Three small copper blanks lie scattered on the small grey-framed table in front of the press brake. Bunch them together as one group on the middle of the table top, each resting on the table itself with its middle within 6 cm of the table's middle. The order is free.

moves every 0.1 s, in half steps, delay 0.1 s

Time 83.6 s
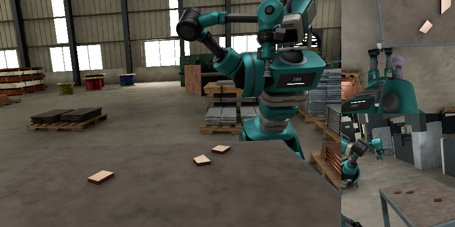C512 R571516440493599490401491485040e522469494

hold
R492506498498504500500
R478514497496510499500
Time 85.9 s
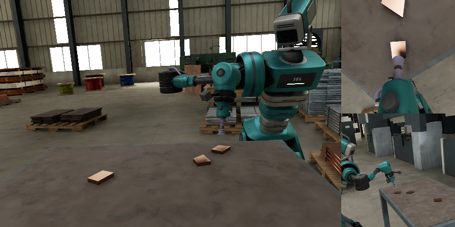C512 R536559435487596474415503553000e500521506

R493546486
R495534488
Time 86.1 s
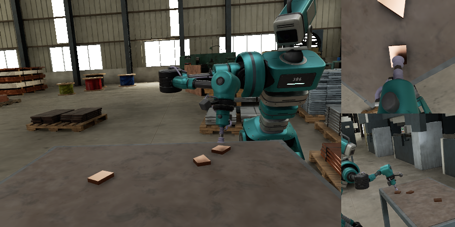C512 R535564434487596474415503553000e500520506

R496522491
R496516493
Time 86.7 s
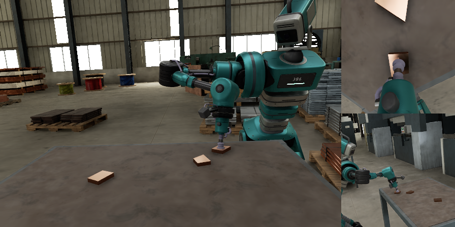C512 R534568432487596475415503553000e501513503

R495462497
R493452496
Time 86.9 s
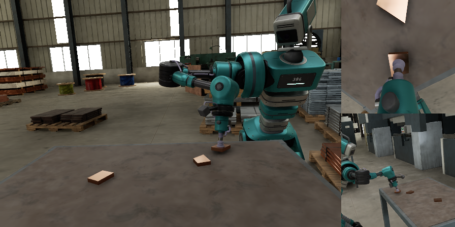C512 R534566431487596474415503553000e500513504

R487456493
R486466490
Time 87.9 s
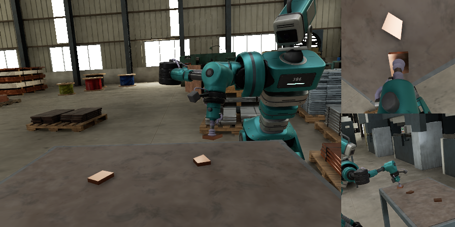C512 R526556427486596474417503556000e500512505

R424490456498510500500e508458484
R419494453498510501500e513454474
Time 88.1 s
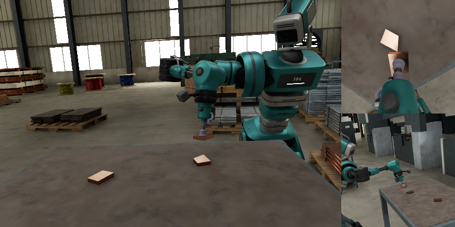C512 R518555422486596475419503558000e501509503

R417500453500510502500e515460467
R417506453500510502500
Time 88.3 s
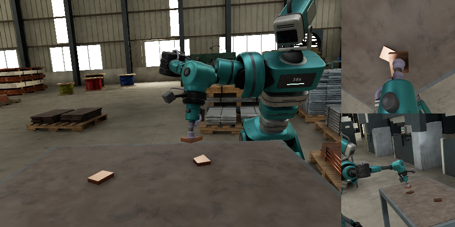C512 R509554417485596475421503561000e502504501

R422516456498510501500
R433524463498508501500
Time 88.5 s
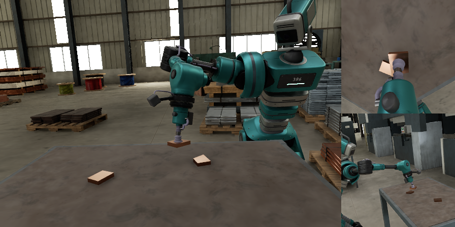C512 R500556412484596476424503565000e504499496

R450534471498508501500
R464540479498506501500
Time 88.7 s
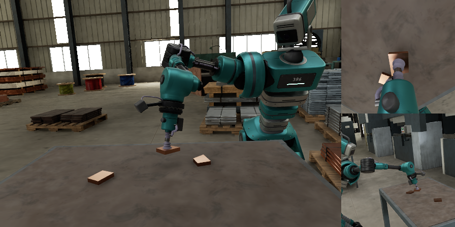C512 R493559408483596476426503567000e506498491

R482540489500504502500
R494534499500502500500
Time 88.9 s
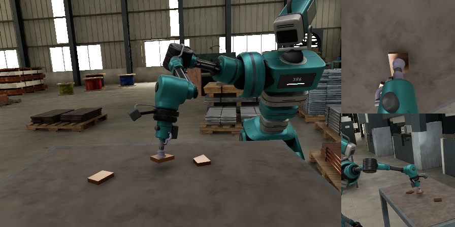C512 R489563406482595476427503568000e507499487

R498524500
R500518500
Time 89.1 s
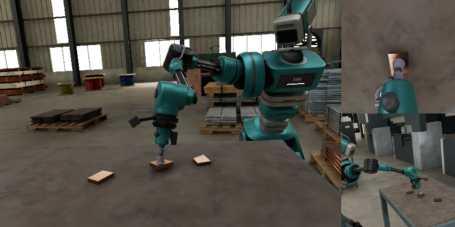C512 R489567406482596477427503569000e508500485

R500510500
R500510502500500500530
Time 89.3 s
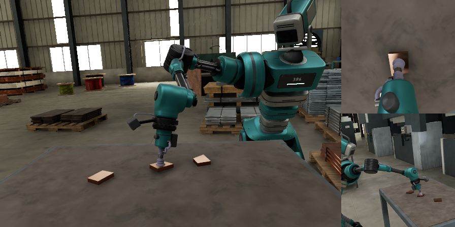C512 R489568406482596477427503569000e508500484

hold
hold
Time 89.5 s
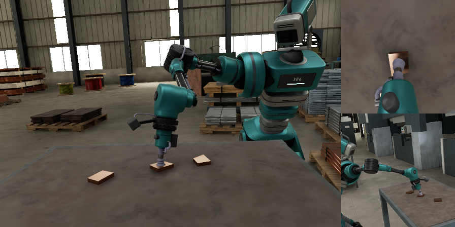C512 R489568406482596477427503569000e508500484

hold
hold
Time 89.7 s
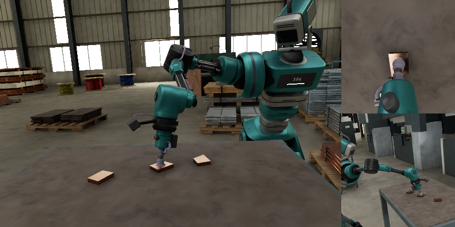C512 R489568406482596477427503569040e508500484

hold
R501498504
R504490507500502500500
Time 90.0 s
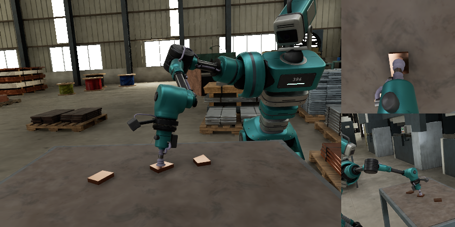C512 R489568406482596477427503569040e508500484

R509476513498506500500
R517460515497508497500
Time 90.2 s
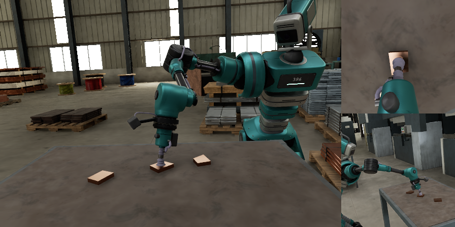C512 R490567406482596477428503569040e508500485

R533448518495514495500
R549446525494520492500
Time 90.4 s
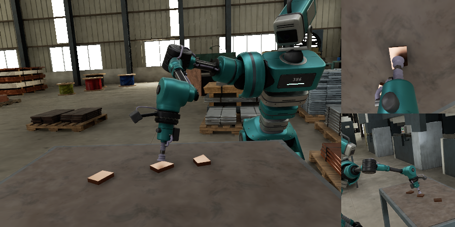C512 R491563408482595476430505571040e506499489

R569454528492526492500
R584466527492528492500
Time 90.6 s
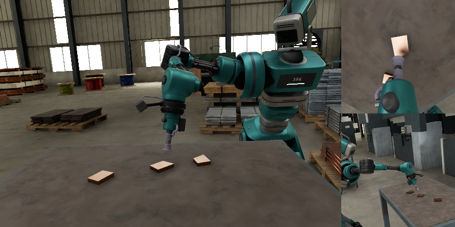C512 R497556410483595474436509576040e505499494

R586482526492526492500
R577496521494522492500
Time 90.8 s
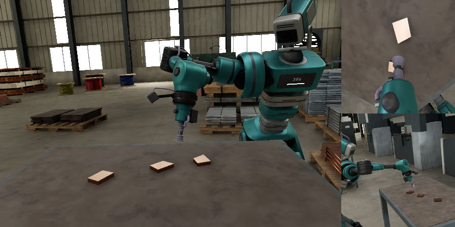C512 R506553414483595473444514582040e504500498

R558504515496516493500
R541508510497512495500
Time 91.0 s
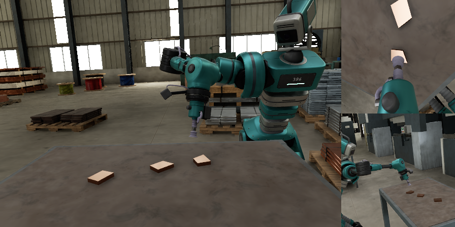C512 R515552416483594472452517586040e503500499

R521508505
hold
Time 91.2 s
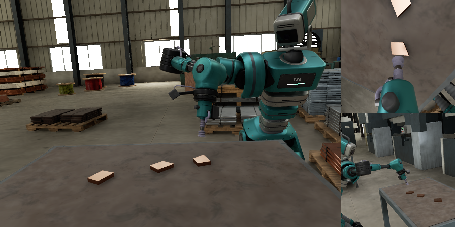C512 R519553417483594471457519588040e503500499

hold
hold
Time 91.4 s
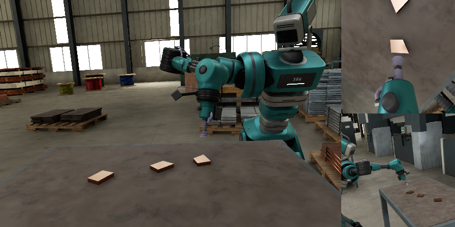C512 R520553417483594471457519588040e503500499

R495520495500500500460
R491542487
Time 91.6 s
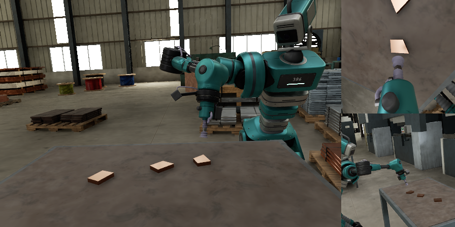C512 R520554417484594471457520588040e503500499

R490552483
R490552483
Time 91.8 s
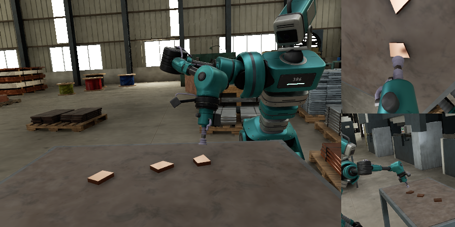C512 R519559416483594471457519588000e504500497

R491544485
R493532488
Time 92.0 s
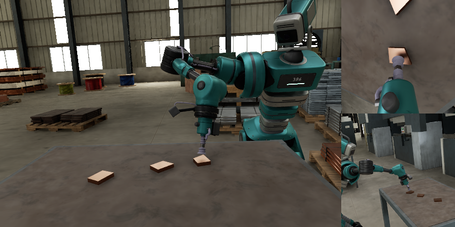C512 R518565414483594472457519588000e505500494

R494522490
R496516493
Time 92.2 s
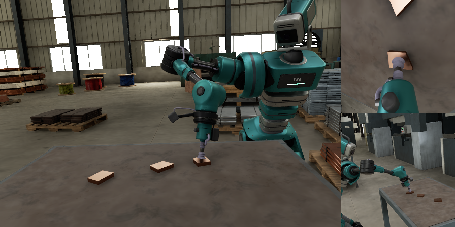C512 R517568412483594471457519588000e505500492

R497512497
R498506500
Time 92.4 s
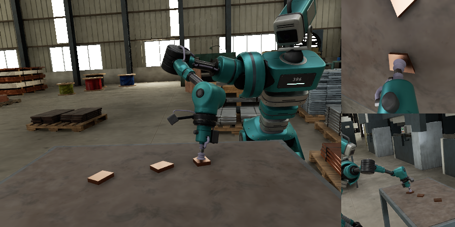C512 R517569412483594471457519588000e506500491

R500494500
R498482500
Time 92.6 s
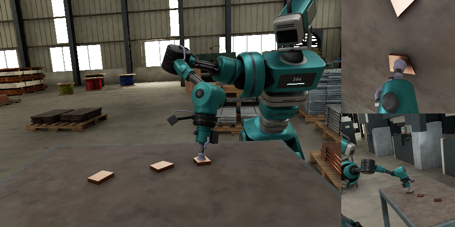C512 R517569412484595472457519588000e506499490

R495464497
R493452496
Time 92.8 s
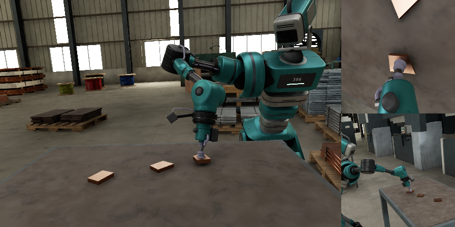C512 R516566412484595472457519588000e506499491

R490454491
R486464490
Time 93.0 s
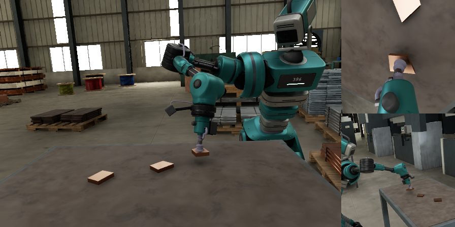C512 R515561411484594471457519588000e506498492

R489482493
R497494497
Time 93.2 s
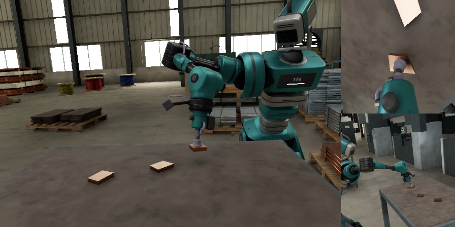C512 R514557410484594472457519588000e506496492

hold
hold
R484494488498502501500
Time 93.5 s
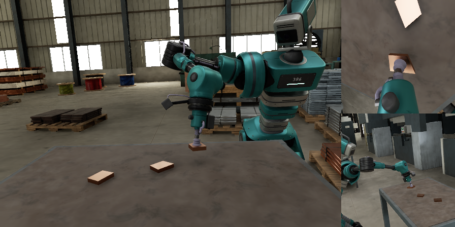C512 R514557410484594472457519588000e506496492

R464490472498506501500
R446490460500508500500
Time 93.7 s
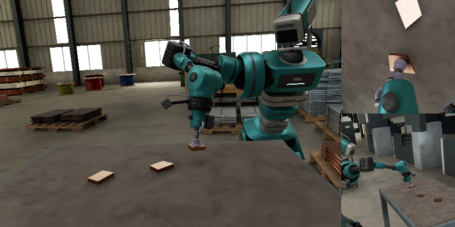C512 R512557409483594471458520589000e507496491

R435492453500510500500
R430502450498510501500
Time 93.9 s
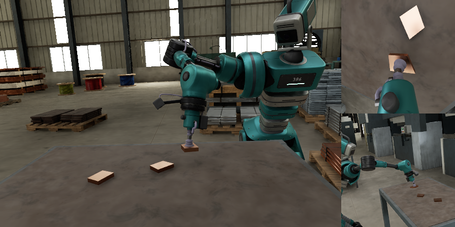C512 R507556404483594472461519590000e509494487

R432514450498510501500
R448530460498510501500
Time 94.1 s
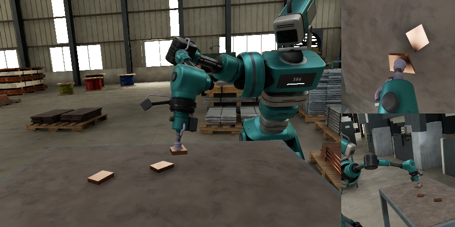C512 R499556399482594473464519591000e511494482

R466542473498508501500
R481542487500506502500
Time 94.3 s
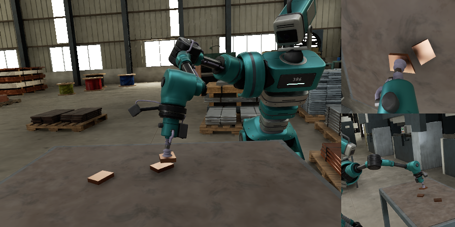C512 R493559394481594473468520593000e514496475

R493536496
R498528500
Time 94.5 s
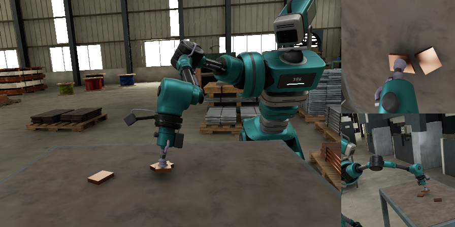C512 R491564392480594474470519593000e515499472

R500518502
R500510500
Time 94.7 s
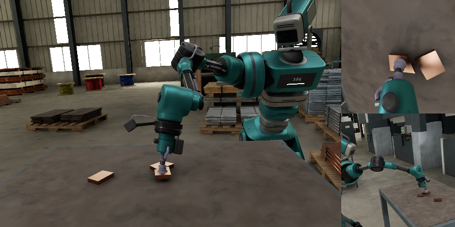C512 R490567392479594474470519593000e516500471

R500508500500500500530
hold
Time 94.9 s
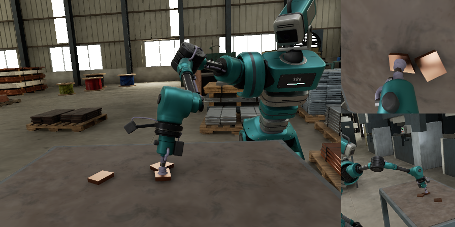C512 R491568392480594474470519593000e516500471

hold
hold
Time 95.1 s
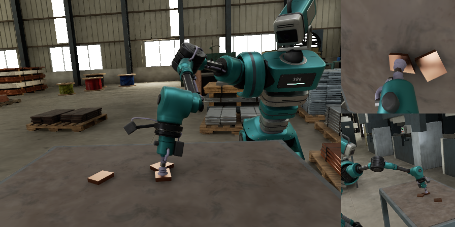C512 R491568392480595475470519594000e516500471

hold
hold
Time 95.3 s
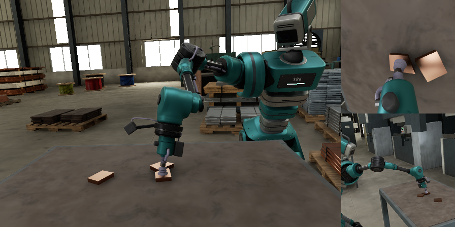C512 R491568392480594474470519593040e516500471

hold
hold
R500502502
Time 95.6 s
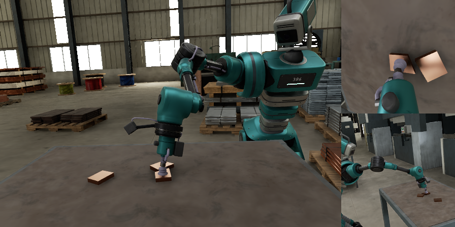C512 R491568392480594474470519593040e516500471

R503496505
R504486509498502500500
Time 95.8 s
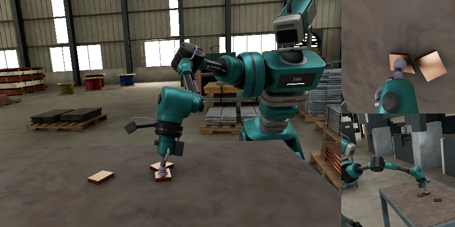C512 R491568392480594474470519593040e515500471

R503476511496504501500
R496464509489510501500
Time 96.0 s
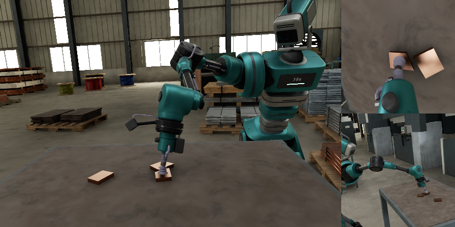C512 R491566393479594473471520593040e515499473

R484456508483516504500
R464460503478520505500
